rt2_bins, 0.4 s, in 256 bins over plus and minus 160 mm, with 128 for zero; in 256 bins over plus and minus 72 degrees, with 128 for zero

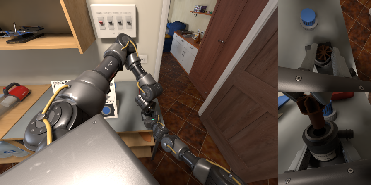R 475 342 23, 41 83 -37, 90 -44 -1, 57. L 478 346 116, 51 25 -82, 45 -89 0, 31. Base. Head 46 42. Camera 109 59 665, 52 53 -67, 71 -70 0

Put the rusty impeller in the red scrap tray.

0 128 128 128 128 128 128 146 172 173 128 128 128 116 198 128 128 128 128 128
